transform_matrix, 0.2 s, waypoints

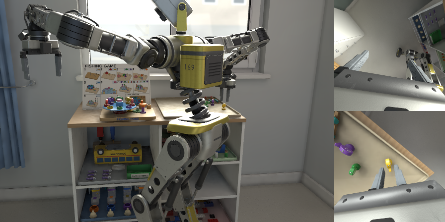R 122 -570 832, 0 1 -100, -99 -11 0, 27. L 309 465 1060, 0 0 -100, 0 -100 0, 110. Base. Camera -706 1015 1197, 61 -76 -24, -78 -63 1
right matrix: 0.109 -0.994 0.000 0.122 -0.994 -0.109 0.007 -0.570 -0.007 -0.001 -1.000 0.832; gripper: 0.027
left matrix: 1.000 0.000 -0.001 0.309 0.000 -1.000 0.000 0.465 -0.001 0.000 -1.000 1.060; gripper: 0.110
base: 0.000 0.000 0.000

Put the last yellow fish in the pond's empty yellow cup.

right matrix: 0.109 -0.994 -0.002 0.123 -0.994 -0.109 -0.001 -0.569 0.000 0.003 -1.000 0.826
left matrix: 1.000 0.000 0.000 0.309 0.000 -1.000 0.000 0.465 0.000 0.000 -1.000 1.060
